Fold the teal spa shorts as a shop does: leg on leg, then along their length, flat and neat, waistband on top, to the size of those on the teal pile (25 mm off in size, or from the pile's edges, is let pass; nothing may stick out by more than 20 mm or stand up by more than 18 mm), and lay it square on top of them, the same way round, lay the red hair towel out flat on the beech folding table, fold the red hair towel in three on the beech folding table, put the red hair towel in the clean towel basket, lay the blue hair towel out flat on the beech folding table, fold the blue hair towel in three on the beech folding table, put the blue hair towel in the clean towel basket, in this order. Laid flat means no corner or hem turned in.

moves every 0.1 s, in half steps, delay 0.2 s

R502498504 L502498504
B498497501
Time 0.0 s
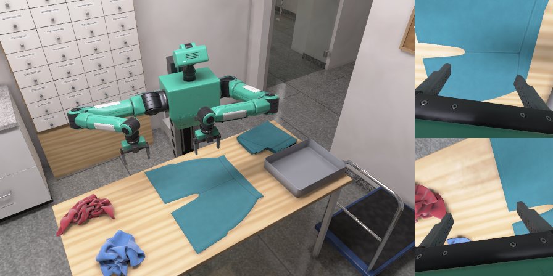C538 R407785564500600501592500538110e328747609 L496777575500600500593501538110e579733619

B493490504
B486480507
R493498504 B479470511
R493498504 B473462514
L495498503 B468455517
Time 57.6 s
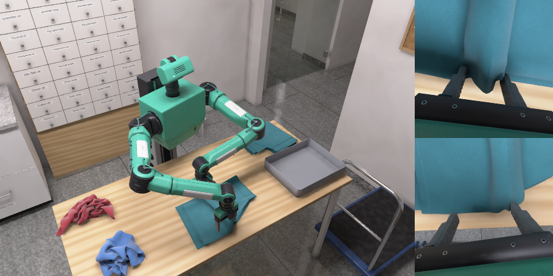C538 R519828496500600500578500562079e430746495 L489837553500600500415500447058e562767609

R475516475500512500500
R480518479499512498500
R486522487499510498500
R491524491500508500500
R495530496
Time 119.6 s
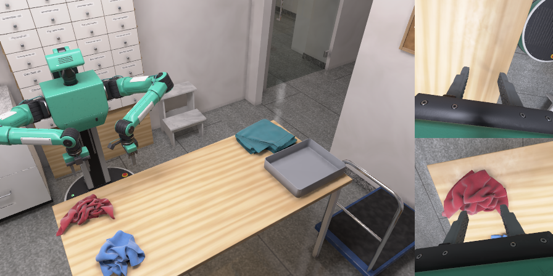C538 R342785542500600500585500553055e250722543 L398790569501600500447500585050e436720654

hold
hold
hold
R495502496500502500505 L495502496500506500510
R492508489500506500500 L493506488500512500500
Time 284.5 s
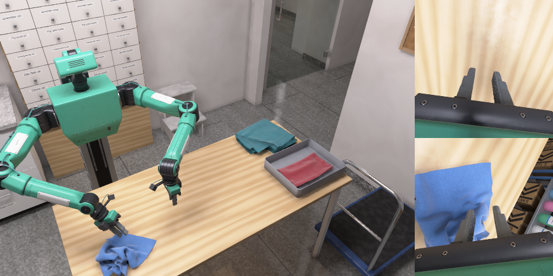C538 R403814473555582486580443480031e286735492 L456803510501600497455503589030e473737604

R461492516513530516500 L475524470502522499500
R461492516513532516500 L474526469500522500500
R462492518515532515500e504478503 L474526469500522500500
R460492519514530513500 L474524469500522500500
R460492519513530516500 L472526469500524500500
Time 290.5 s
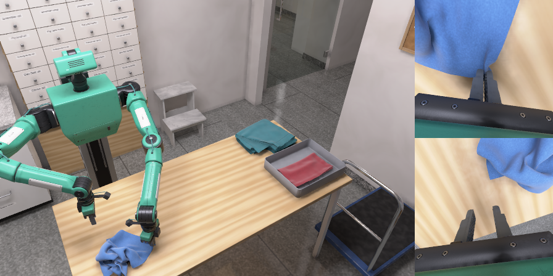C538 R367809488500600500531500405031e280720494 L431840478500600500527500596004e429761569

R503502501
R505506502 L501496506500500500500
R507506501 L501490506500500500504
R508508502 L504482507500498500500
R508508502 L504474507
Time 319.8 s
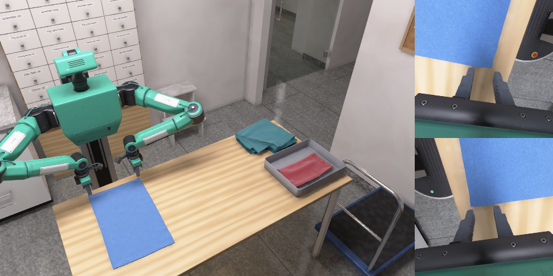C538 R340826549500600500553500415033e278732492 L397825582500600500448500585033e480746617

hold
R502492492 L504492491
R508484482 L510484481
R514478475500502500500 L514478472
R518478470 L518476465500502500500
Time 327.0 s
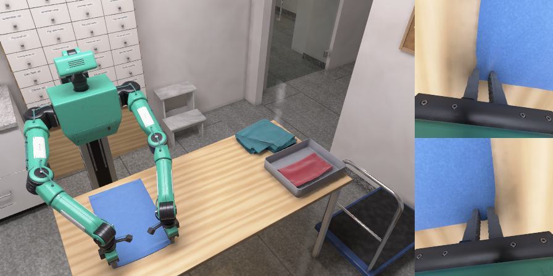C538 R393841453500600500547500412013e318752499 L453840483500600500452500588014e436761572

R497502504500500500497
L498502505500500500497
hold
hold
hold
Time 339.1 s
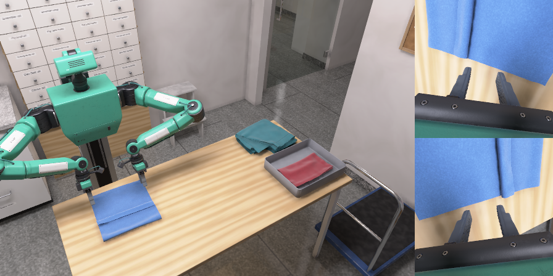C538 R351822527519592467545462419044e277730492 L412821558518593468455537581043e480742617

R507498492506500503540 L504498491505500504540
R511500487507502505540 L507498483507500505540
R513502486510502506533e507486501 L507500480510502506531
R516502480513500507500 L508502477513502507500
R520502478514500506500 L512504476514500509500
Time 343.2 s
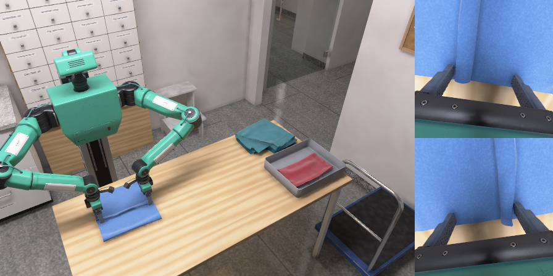C538 R358839521501600500548499412100e284736492 L414838549500600500452500588100e476749610

R492492511 L492494511
R496494509 L495494507
R497496506 L497494506
hold
hold
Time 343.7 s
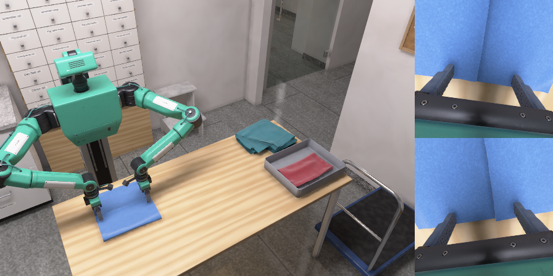C538 R356838524501600500548499412100e283735492 L412837552500600500452500588100e477749611

hold
hold
R499498503
hold
hold
R501498502
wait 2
R501498497498500501474 L502496499497500499474
R503496494 L503496496
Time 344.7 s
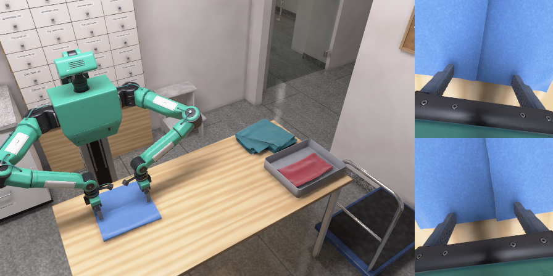C538 R356837525501600500548500412100e283735492 L412836553500600500452500588100e477749611

R507494487497500499500 L505494493497500499500
R509494484496500497500 L505494488497500499500
R509496479 L506494486496500497500
R511498478497500499500 L508496485
R513498477 L511498483
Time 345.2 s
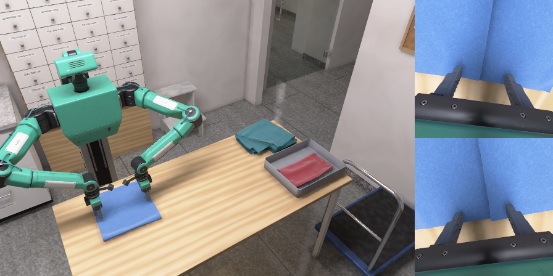C538 R358837522501600498548498413074e284734492 L413836551501600498452502588074e477748611

R514498479499500498500 L513500482
R514502479 L512504480
R514508479 L512508480
R509512486 L509512484
R505514493 L505514493
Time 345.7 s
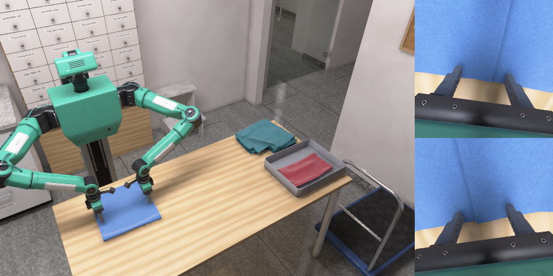C538 R361837516502600497548496413074e284735492 L416836546501600498452503588074e476748610

R501514497 L502512499
R500512500 L501510502
L500506500
hold
hold
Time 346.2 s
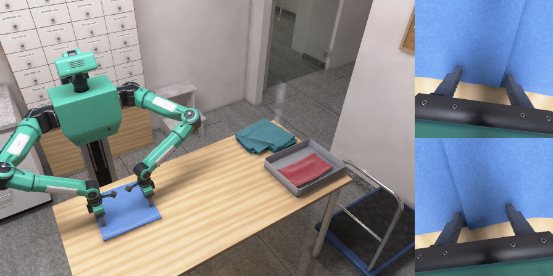C538 R363840513502600497548496413074e286737492 L417839543502600497452503588074e475750609

R498504501500500500527 L499502503500500500534
R498502501
hold
hold
hold
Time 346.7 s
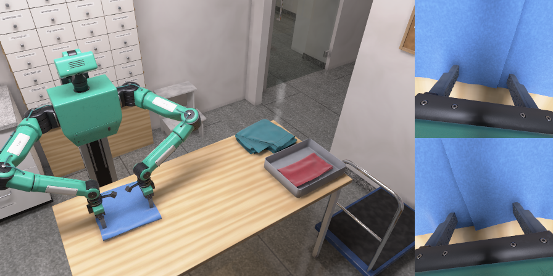C538 R363840513502600497548496413100e286737492 L417839543502600497452503588094e475750609

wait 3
R498502501 L500502500
R500502500 L501502497
R501502497 L503502494
R502502495 L505502493
R503502494 L506502490
R505502493e512498501 L506502490
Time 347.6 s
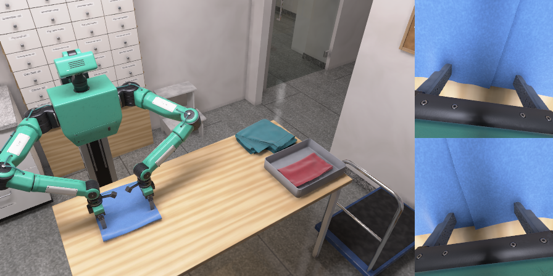C538 R363840513502600497548497413101e286737492 L418839543502600497452503588107e475750609

R504502491 L504502491
R502502492 L505502493
R502502495 L503502494
L503502494
R501502497
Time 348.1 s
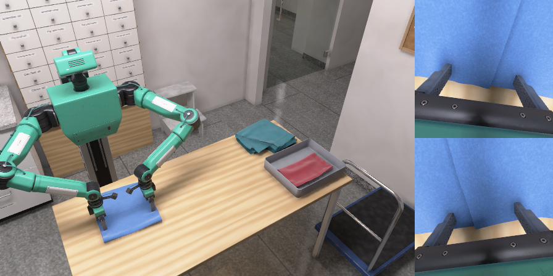C538 R364840511502600497548497413101e287736492 L419839540501600497452503588107e475750608

hold
hold
R500492500 L501492502
R500482500 L501480502
R498472501500500500500 L499470503
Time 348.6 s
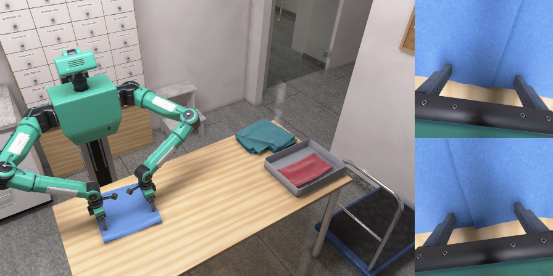C538 R365840511502600497548497413101e287737492 L419839539502600497452503588107e474750607

R494466506501500502500 L496466505503500501500
R494466510504500503500 L493468508504500503500
R496472509 L493474508504500503500
R497484506503500501500 L497484506
hold
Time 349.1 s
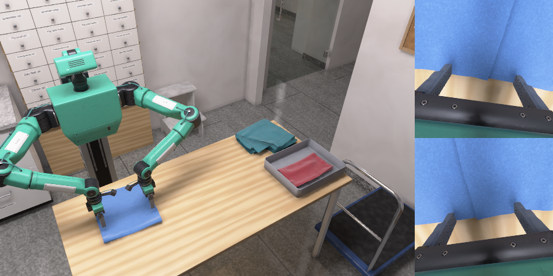C538 R364833511501600499548499412101e285733492 L419832540500600499452501588108e475747608

hold
hold
R493496513500500500460 L495494512500500500460
R485490524500502500460 L492490523500500500460
R478484535500502500460 L488486533500502500460
R474482544500500500471 L482484542500502500460
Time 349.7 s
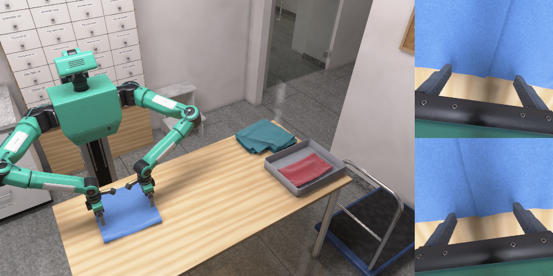C538 R363832512500600500548500413086e284732492 L418831541500600500452500588100e476746609

R468484554e492488502 L477484551500502500477
R462488561e492490502 L477486558
R462492565500502500500e491498500 L475492563500502500500
R461498566e496504500 L473496564
R458502566e497504499 L473500564
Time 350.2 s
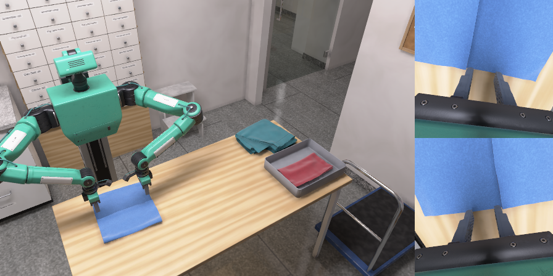C538 R356828524501600500548499412036e280729492 L414827553500600500453500588036e479744614

R460502565 L472502563502502499500
R463502558 L475502559
R468504551501502502500 L477502551
R474504541 L482504539501502502500e504500507
R482504530 L487504530e502498504
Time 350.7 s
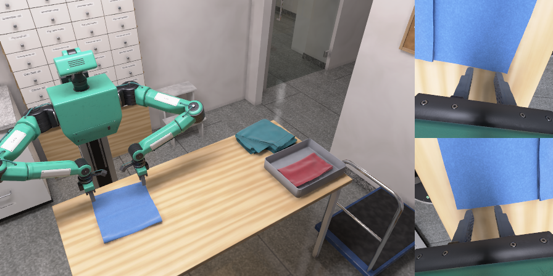C538 R346828541501600499547499412036e279731492 L407827569501600500455501589036e481745619

R489502517 L493500517e502500504
hold
hold
hold
R501504502500500500497 L499504503500500500497
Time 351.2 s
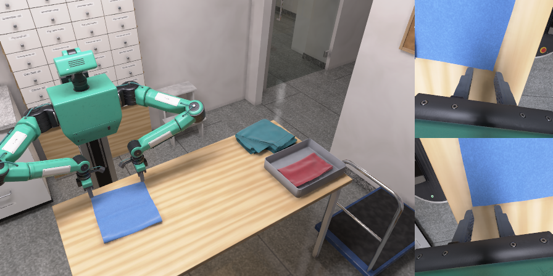C538 R342829547500600500546500411036e280733492 L404828575500600500456500590036e481745620

R501508502500502500496 L499508503500502500496
R500514504500504500500 L499514503500502500497
R500518504500506500500 L499516503500502500500
R500522504 L499520503500504500500
R502524504499504498500 L499524503
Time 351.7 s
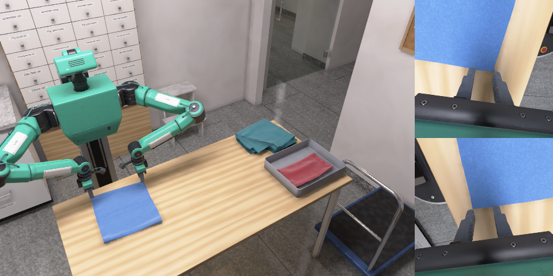C538 R342832548500600500545500411032e281735492 L404830575500600500456500590030e481746620

R502524504e508516498 L497526504
R501524502500502500500e509514500 L499526503499502498500e501510497
R498522501e507514501 L498522501e496512493
R498520501 L498518501
R498516501 L499514503
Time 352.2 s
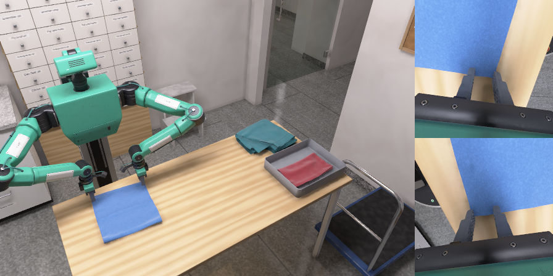C538 R343838548500600500542500409032e283740492 L405837576500600500459500591030e480750619

R499510503 L501510502
R499506503500500500497 L498506501
R499504503500500500508 L498502501
hold
hold
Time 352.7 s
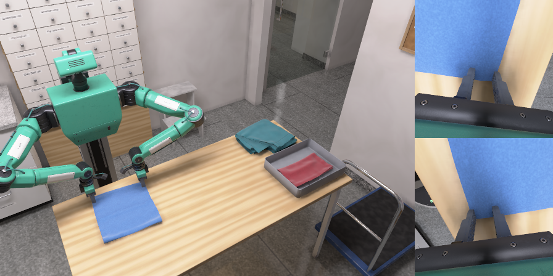C538 R342841548500600500542500409029e283742492 L404840576501600500459500591030e480752619

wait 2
R498504501500500500497 L500502500500500500497
hold
R498504501500500500497 L499500503501500502497
hold
R498504501500500500497 L499502503500500500497
hold
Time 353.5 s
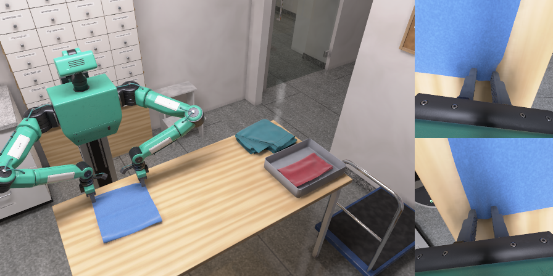C538 R343841548500600499542499409024e283742492 L404840576500600500459500591024e480752619

R498504501500500500497 L498500501500500500497
hold
R498504501500502500497 L498502501500498500497
hold
R498504501500500500497 L499502503500500500497
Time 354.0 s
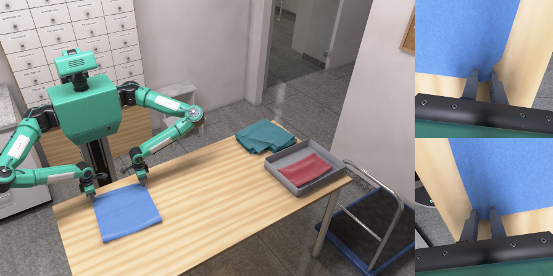C538 R343841548500600499542499409019e283742492 L404840576500600500459500591019e480752619

hold
R499504503500500500497 L499502503500500500497
hold
R498506501501500502497 L499502503502500499497
hold
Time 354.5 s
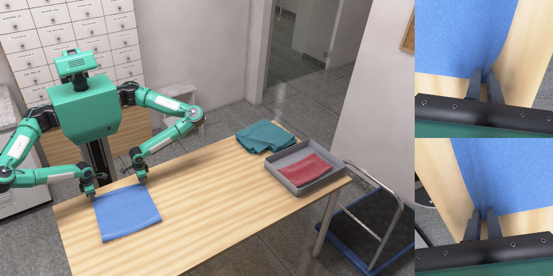C538 R343841548501600499542499409011e283742492 L404840576500600499458501591011e480752619

R496504502500500500497 L500502500500500500497
hold
L499502503
hold
hold
R496504502501500502504
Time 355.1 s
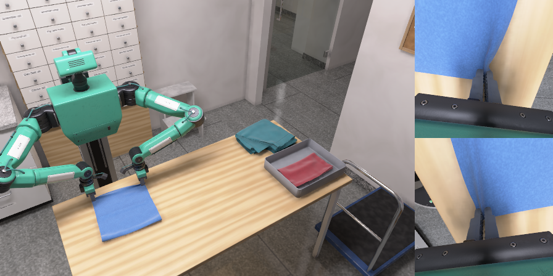C538 R343841548501600499542499409004e283742492 L404840576500600500458500591004e480752619

L499500503
R498498501 L500496500
R499492498 L502490499
R501486497 L503482496
R502478495 L502476495
R502474492 L503474494503500501500
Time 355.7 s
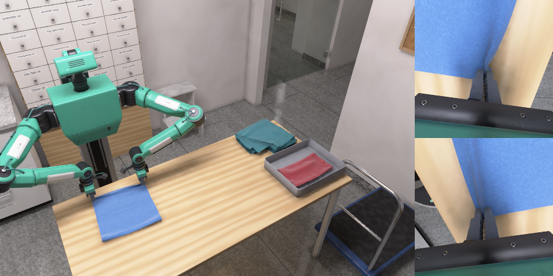C538 R343840547500600500542500409004e283741492 L405839575500600500458500591004e480752619

R504470491503500501500 L504472491
R505468488505500502500e492468502 L505468488504500503500
R508466485505500502500 L506464486505500502500
R508464482506500503500 L508462482508500502500
R509462479509500504500 L509462479509500504500e498472492
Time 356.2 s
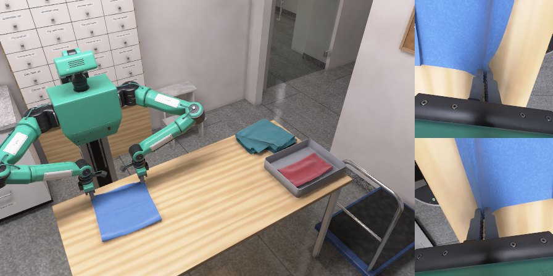C538 R344833545499600502542502409004e281736492 L406832573499600502459498591004e481748620

R511462478509500504500 L511464478509498504500
R512464476510500506500 L512466476509498504500
R513468473512498505500 L512468476512498505500
R516468471512498505500 L514468472513500507500
R515470469513500507500 L515470469514500506500
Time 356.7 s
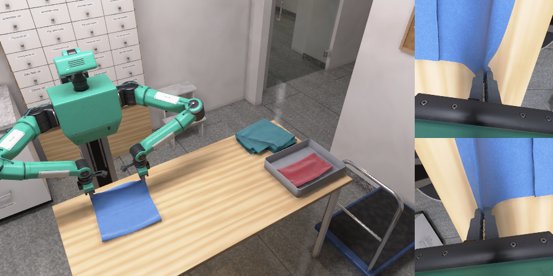C538 R347823538495599510542511410004e277728492 L409822566495599510458489590004e480741618

R517472468514500509500 L515474469514498506500
R516476466515498508500 L515476469514498506500
R516480466514498506500 L517480468515500508500
R517484464515500508500 L518484465515500508500
R519488463516500509500 L517486464515498508500
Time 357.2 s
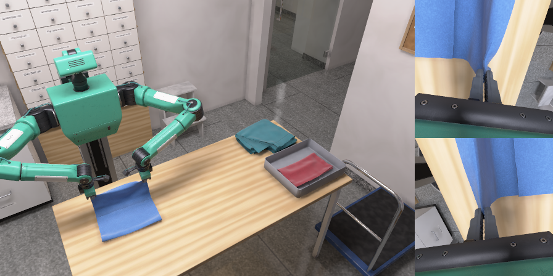C538 R352816529489597523542525413004e276726493 L413815558489597523458474587004e479739614

R520490462518498508500e526510497 L518490465517498507500
R519492463517498507500 L520492465518500508500
R519494463515498508500 L519496463516500509500
R519500463514498509500 L517500464515498508500
R519506463514500509500 L518506465514498506500
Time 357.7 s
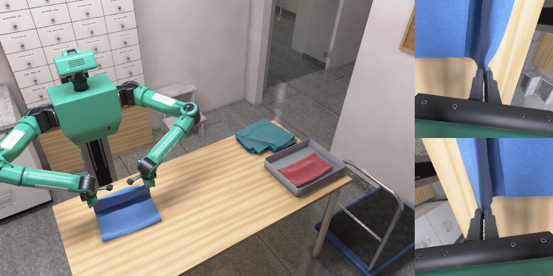C538 R357813519482591538540542418004e280729492 L418812548481591538460458582004e475740607

R519512463515500508500 L518512465514500506500
R518514465514500506500 L517514468514500506500
R515516469513498507500 L514514472512500505500
R513516473510498506500 L512516476509500504500
R511514478507500505500 L512516480509500504500
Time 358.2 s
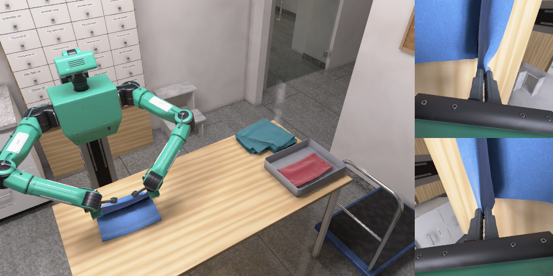C538 R362816509476584549537555425004e288735492 L423815538475583550463445574004e468745597

R509514484506500503500 L509514484508500502500
R509512486505500502500 L507514487506500503500
R507512487504500503500 L505512488504500503500
R504510491504500503500 L505508493503500501500
L503504496
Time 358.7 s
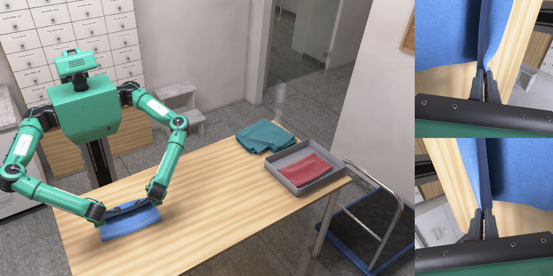C538 R365820503473579555536561430004e296740493 L426819532472578555465438570004e462750591

R500500500
hold
hold
R501502497501500502500 L502502499503500501500
R502504495503500501500 L503506494
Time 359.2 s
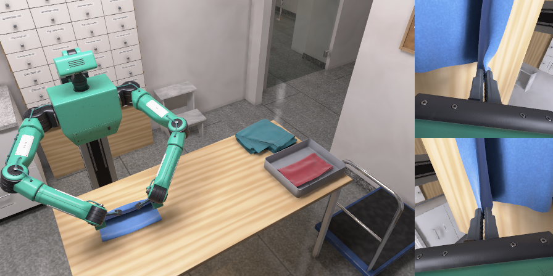C538 R366822502472578556535563430004e298742493 L426820531472578556465437570004e460751589

R503510489504500503500 L504510491504500503500
R504512486504500503500 L503512489504500503500
R506516486504500503500 L507516487504500503500
R507518483504500503500 L508518485503500501500
R506522486504500503500 L509520486504500500500
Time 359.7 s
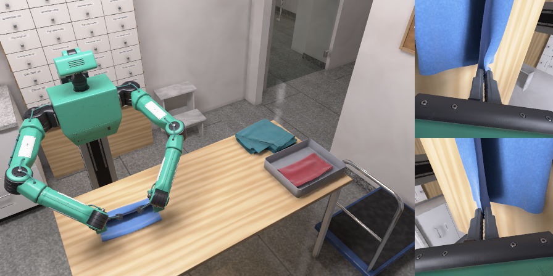C538 R367824499471576558534565432004e300745494 L427823529471576558466435568004e457753586

R506522486503500501500 L509522486
R507518487503498501500 L508520489503500501500
R504516491 L505516493
R503514494 L504514495
R502510495 L503510496
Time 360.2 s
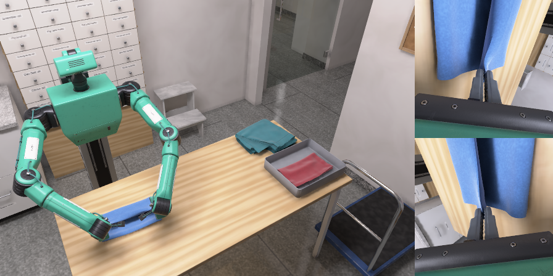C538 R369830495469574560533568434004e307750495 L430829524470574560467432566004e450758581

L500504500501500502500
R498500501
L500498504
hold
hold
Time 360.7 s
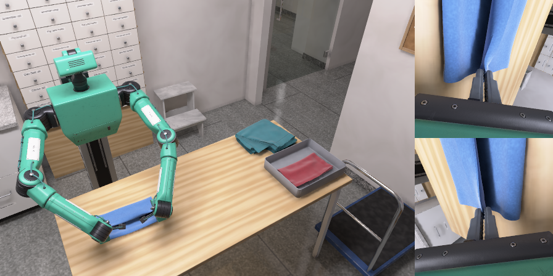C538 R369832494469574560533568434004e309752496 L430831523469573561467432565004e447760579

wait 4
R499498503501500502540 L498498505500500500540
hold
hold
R499498503 L499496503
hold
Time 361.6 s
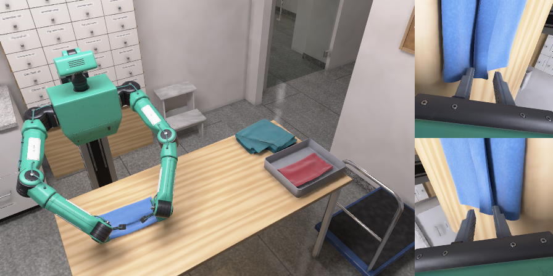C538 R369832493469573560533568434040e309752496 L430831524469573561467432565043e447760579

hold
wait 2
R502496499499500498500 L500496500
R505492493 L505494493499500498500
R508488485497500499500 L508488485496500497500
R512484480496500497500e526492506 L510484481
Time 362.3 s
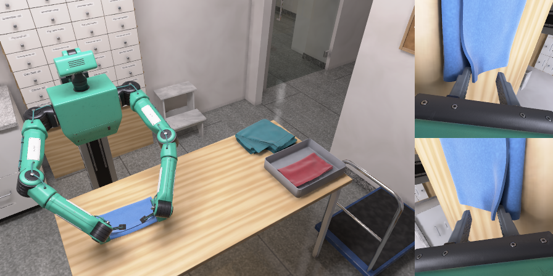C538 R370832493469574560533568434044e309752497 L430831523469573561467432565044e447760579

R513478477491500496500 L514478479493500495500
R514470475487500493500 L515472476487502493500
R511466478482500492500 L514466479482502492500
R509466484479502491500 L509466486479500491500
R504468491478500489500 L505468493478500489500e536458521
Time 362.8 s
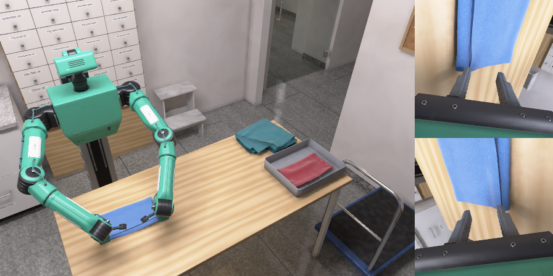C538 R373827487472579555536562430044e312748497 L434826516473578556465438570044e444757576

R503470496480500488500 L503472496478500489500
R500474500481500490500 L500474500481500490500
R500478500485500492500 L501478502483498493500
R501484502487500493500 L501484502486500494500
R499488503490500494500 L499488503490500494500
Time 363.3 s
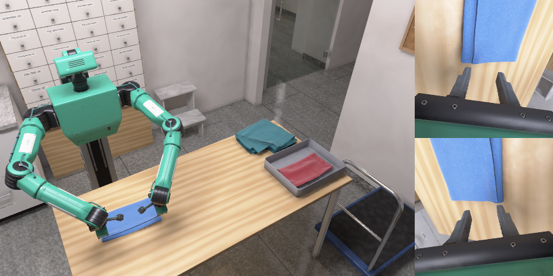C538 R374820484480589541540545420044e304738494 L435819514480589541460454580044e454746583

R499490503494500497500 L498490501494500497500
hold
hold
hold
R498500508496500497500 L497500506497500499500
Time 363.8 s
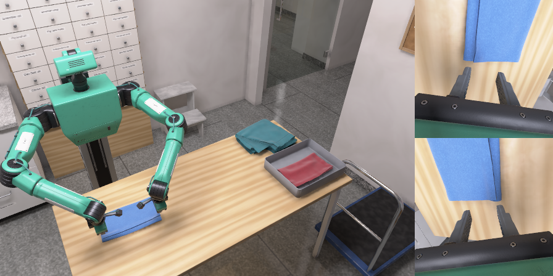C538 R374817484483593533542537417044e300734493 L435816514483593534459463583044e459743586

R498502513492500498500 L492502511494500497500
R495502516489502497500 L490504515490500494500
R497504520488500495500 L488506516488500495500
R496506522487500493500 L488508516487500493500
R496510522486500491500 L486510517485502492500
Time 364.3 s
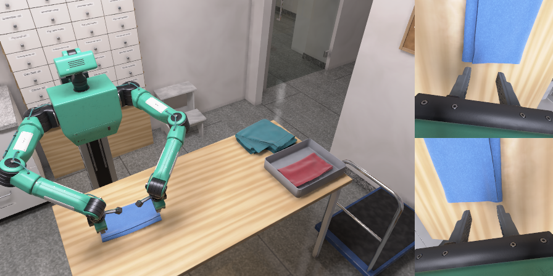C538 R374818487485595528542532415044e298733493 L434817516486595529458468585044e461742589

R494516523485502490500 L485514519483502493500
R494520526484502491500 L484518520483500493500
R494520526485500492500 L484522520485500492500
R493522524485500492500e496492500 L485522519485500492500
R491524521486500494500 L487524518487500493500
